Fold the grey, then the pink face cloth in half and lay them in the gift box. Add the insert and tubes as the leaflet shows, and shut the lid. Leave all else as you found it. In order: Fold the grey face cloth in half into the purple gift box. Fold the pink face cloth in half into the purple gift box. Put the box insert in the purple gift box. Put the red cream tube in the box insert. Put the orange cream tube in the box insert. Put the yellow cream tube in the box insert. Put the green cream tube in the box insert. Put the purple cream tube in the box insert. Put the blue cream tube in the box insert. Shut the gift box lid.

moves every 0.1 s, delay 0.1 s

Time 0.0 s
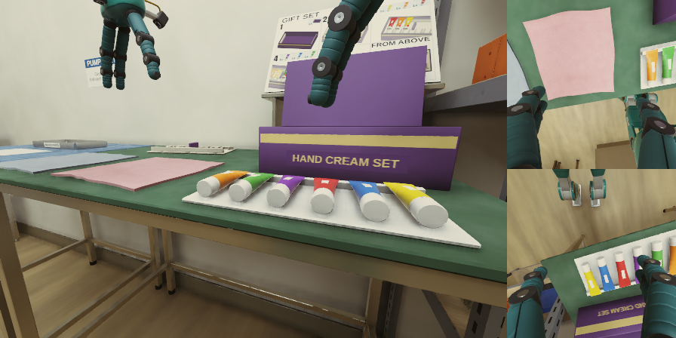C512 R531492291501600499418501557126t500425646i512574647m488574647e595445255 L445478351500600501582501443126t500575645i512426647m488426647e389446308 E535512

hold
R500497500 L500497500
R500490500e499501502 L500491499e500497501
R500481500501500499500e497498502 L500482499501500499500e500491502
R499475499e495490500 L500475499e500484501
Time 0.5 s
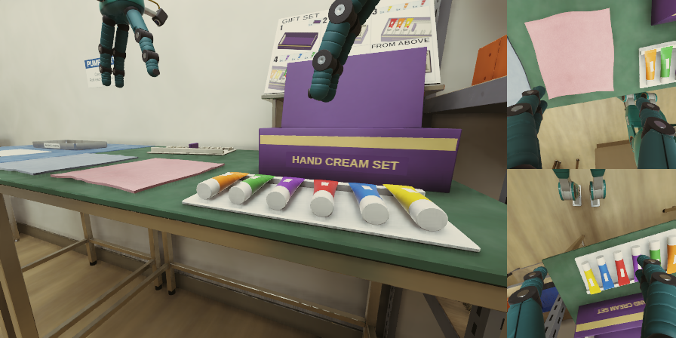C512 R531491290501600500418501557126t500425646i512574647m488574647e594448255 L445476350500600501582501443126t500575645i512426647m488426647e389448308 E535512

R499474499e495485498 L500474499e501479500
R500477499500500500500e496485496 L500477499500500500500e500477498
R500479500501500500500e496483495 L500479500e499475496
R500479500e495481494 L500480500500500499500e498473494
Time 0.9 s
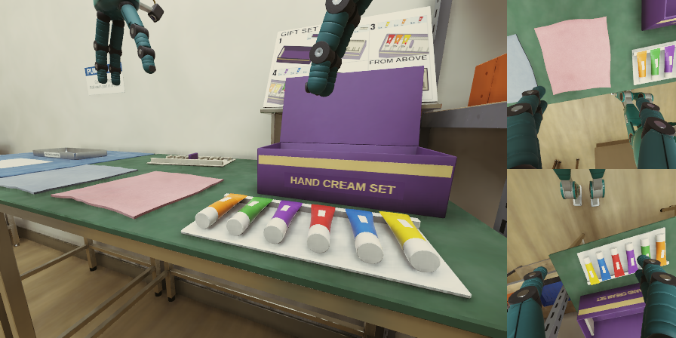C512 R530490289501600501418501557126t500425646i512574647m488574647e592451253 L444476349501600502582501443126t500575645i512426647m488426647e388448306 E535512

R500480499e495482493 L500481499e498472493
R500482500e494483492 L500482499e499470492
R500483500e493483491 L501482500e499467491
R500483500e492484490 L501483500e501463489
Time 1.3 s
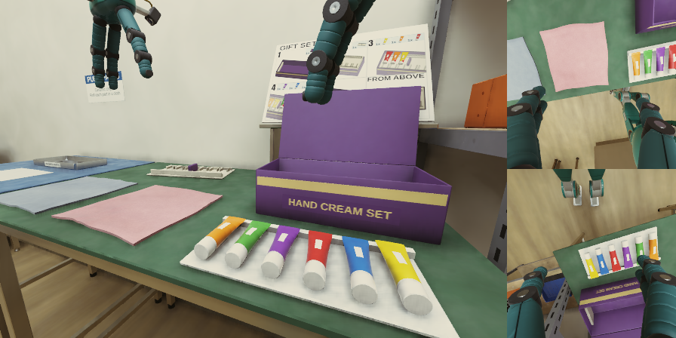C512 R529493288502600501418501557126t500425646i512574647m488574647e589454248 L443479348501600502582500443126t500575645i512426647m488426647e387446302 E535512

R500486500e491487488 L501487501e503457486
R501494501499500500500e491493488 L501494502499501501500e507453484
R502503502498500501500e495504495 L501502503e509468490
L500506503499500501500
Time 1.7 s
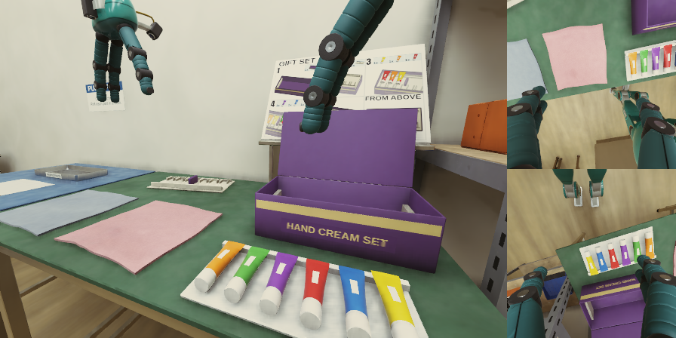C512 R529500288501600500418501557126t500425646i512574647m488574647e585462244 L443486348500600501582501442126t500575645i512426647m488426647e390439295 E535512

R501503501
hold
hold
L500498498
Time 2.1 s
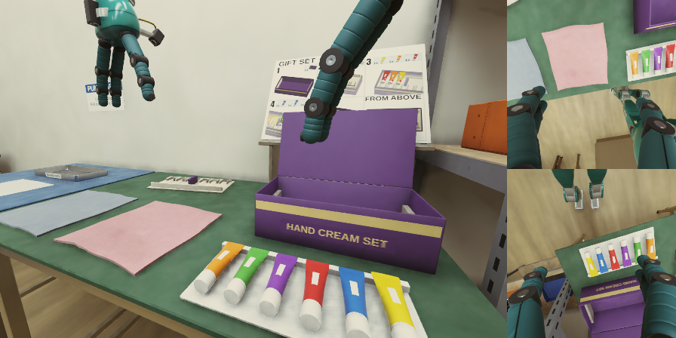C512 R529501288501600499418501557126t500425646i512574647m488574647e585462244 L443486348500600501582501442126t500575645i512426647m488426647e390439296 E535512

R500499500 B500502501
B501505502
B502508504
B503511506
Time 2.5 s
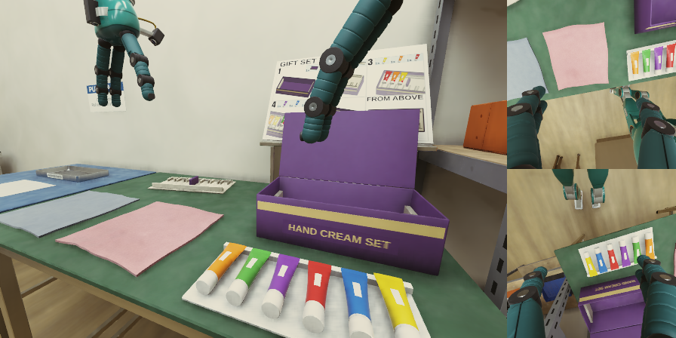C512 R529500288501600500418501557126t500425646i512574647m488574647e585462244 L443486348500600501582501442126t500575645i512426647m488426647e390439296 E535512

B504514508
B504517509
B505520510
B506523511
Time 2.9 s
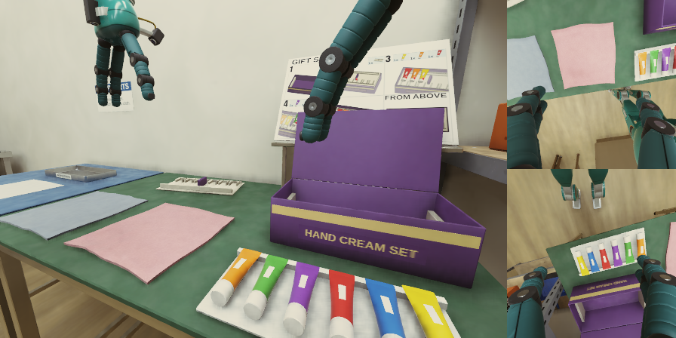C512 R529500288501600500418501557126t500425646i512574647m488574647e585462244 L443486348500600501582501442126t500575645i512426647m488426647e390439296 E535512

B506526513
B506528514
B507530516
B508532517
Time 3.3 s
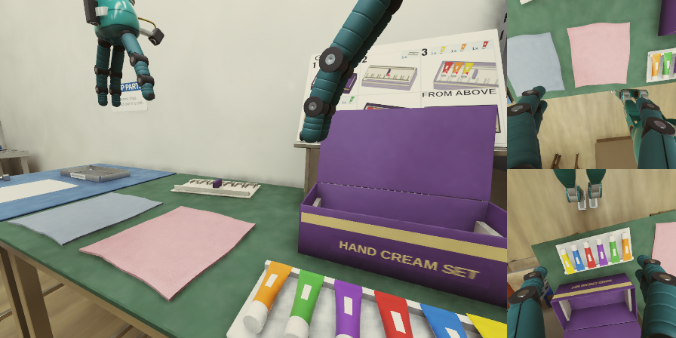C512 R529500288501600500418501557126t500425646i512574647m488574647e585462244 L443486348500600501582501442126t500575645i512426647m488426647e390439296 E535512

B508534518
B509535518
B509537519
B509538520
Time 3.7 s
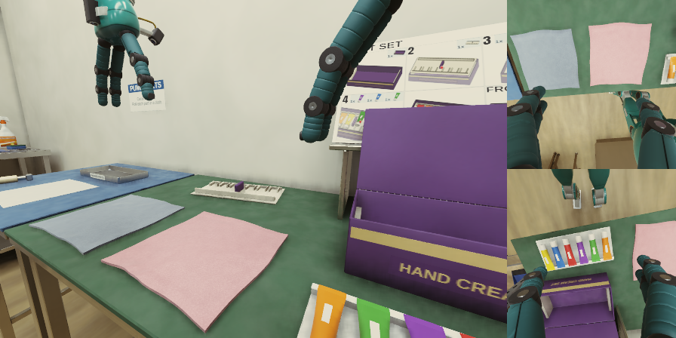C512 R529500288501600500418501557126t500425646i512574647m488574647e585462244 L443486348500600501582501442126t500575645i512426647m488426647e390439296 E535512

B509539520
B509539520
L500500500 B509539520
B509540521
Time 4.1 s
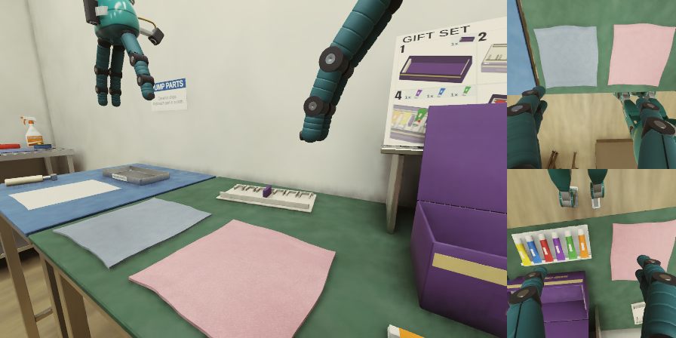C512 R529500288501600499418501557126t500425646i512574647m488574647e585462244 L443486348500600501582501442126t500575645i512426647m488426647e390439296 E535512

B509540521
B509539520
B510539520
B509538520
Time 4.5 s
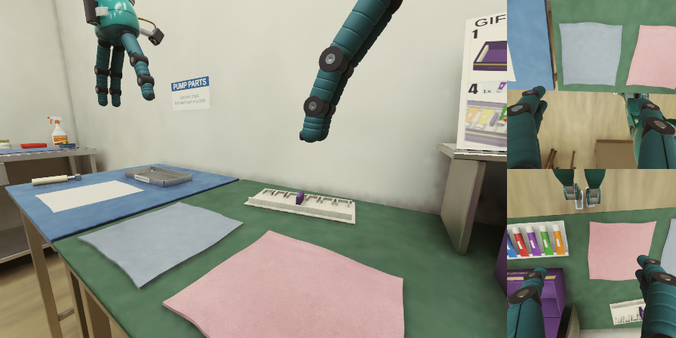C512 R529500288501600500418501557126t500425646i512574647m488574647e585462244 L443486348500600501582501442126t500575645i512426647m488426647e390439296 E535512

B509536519
B508535517
B508534517
B507532516
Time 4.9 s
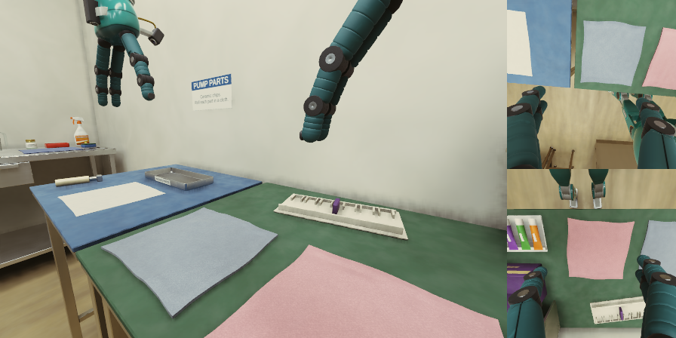C512 R529500288501600499418501557126t500425646i512574647m488574647e585462244 L443486348500600501582501442126t500575645i512426647m488426647e390439296 E535512

B507529516
B507527514
B506525513
B506523511
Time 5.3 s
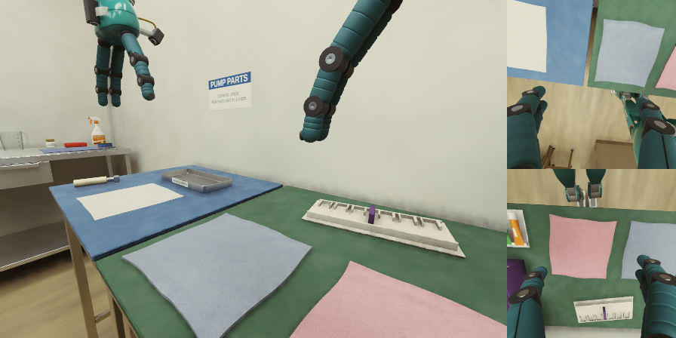C512 R529500288501600499418501557126t500425646i512574647m488574647e585462244 L443486348500600501582501442126t500575645i512426647m488426647e390439296 E535512

B505520510
B504516509
B503513507
B503510505
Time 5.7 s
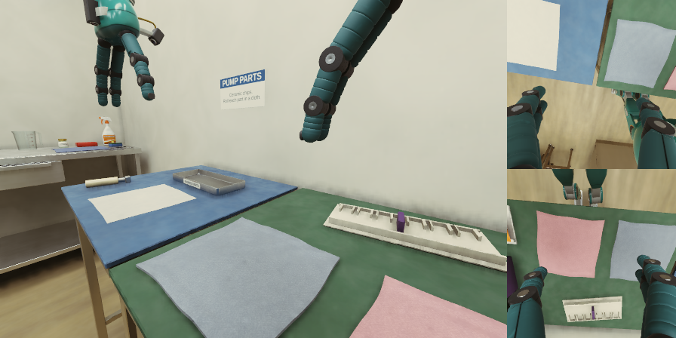C512 R529500288501600499418501557126t500425646i512574647m488574647e585462244 L443486348500600501582501442126t500575645i512426647m488426647e390439296 E535512

B502508504
hold
hold
hold
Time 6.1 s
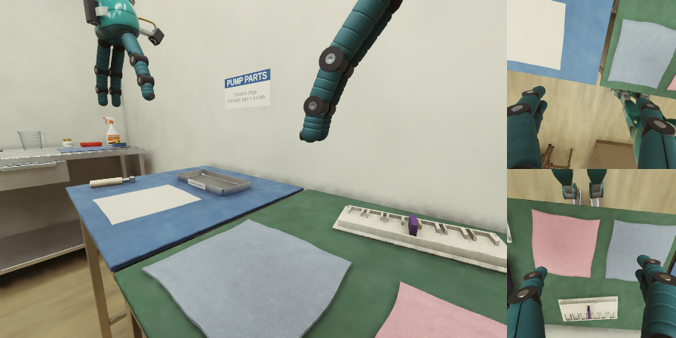C512 R529500288501600499418501557126t500425646i512574647m488574647e585462244 L443486348500600501582500442126t500575645i512426647m488426647e390439296 E535512

hold
hold
hold
hold
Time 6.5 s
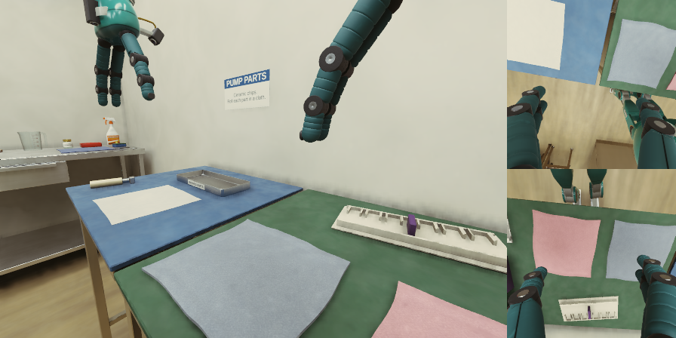C512 R529500288501600500418501557126t500425646i512574647m488574647e585462244 L443486348500600501582501442126t500575645i512426647m488426647e390439296 E535512

hold
hold
E488512
E468534
